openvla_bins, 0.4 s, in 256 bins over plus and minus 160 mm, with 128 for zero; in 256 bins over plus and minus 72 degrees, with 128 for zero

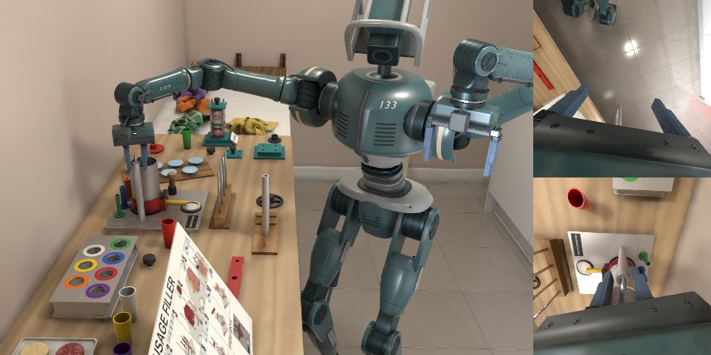R -368 -34 1531, -1 90 44, -97 10 -22, 32. L 381 -32 1078, -1 90 43, 81 26 -53, 110. Base. Camera 826, 1 -90 -43

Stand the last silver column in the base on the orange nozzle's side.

142 80 100 128 130 129 74 128 128 128 128 128 128 255 128 128 128
